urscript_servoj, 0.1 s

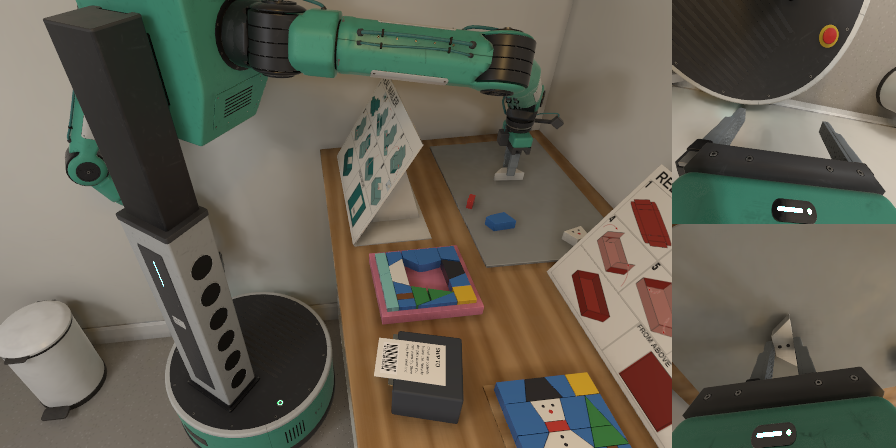R joints 78 65 -110 71 -85 60 63, 568 -600 900, -1 0 -100, -85 -53 1, 28. L joints -27 15 -26 66 1 -36 69, 85 241 467, -1 0 -100, -64 77 0, 110. Torso joints 781. Base. Camera -564 -813 1593, 63 45 -63, 55 -83 -5
servoj([1.3590, 1.1419, -1.9121, 1.2392, -1.4801, 1.0456, 1.1031]) # right
rq_move(189) # right
servoj([-0.4685, 0.2555, -0.4588, 1.1594, 0.0160, -0.6348, 1.2075]) # left
rq_move(0) # left
set_torso([0.781])
set_base([0.000, 0.000, 0.0000])

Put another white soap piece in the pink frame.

servoj([1.3865, 1.1623, -1.9063, 1.2689, -1.4926, 1.0746, 1.1144]) # right
rq_move(203) # right
servoj([-0.4687, 0.2554, -0.4587, 1.1590, 0.0158, -0.6338, 1.2076]) # left
set_base([0.000, 0.000, -0.0001])
